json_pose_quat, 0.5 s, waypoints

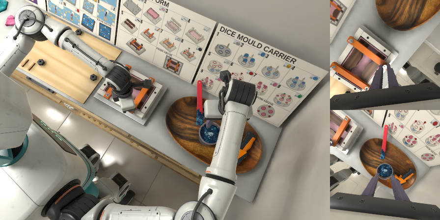R 515 -363 212, 0 0 -100, 63 -78 0, 45. L 396 -48 84, 0 0 -100, -57 -82 0, 14. Base. Camera 238 -361 962, 25 21 -94, 64 -77 0
{"right": {"position": [0.515, -0.363, 0.212], "rotation": [0.002, 0.943, 0.332, -0.001], "gripper": 0.045}, "left": {"position": [0.396, -0.048, 0.084], "rotation": [0.000, -0.955, 0.296, -0.001], "gripper": 0.014}, "base": [0.000, 0.000, 0.000]}

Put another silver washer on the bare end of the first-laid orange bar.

{"left": {"position": [0.395, -0.048, 0.074], "gripper": 0.011}}
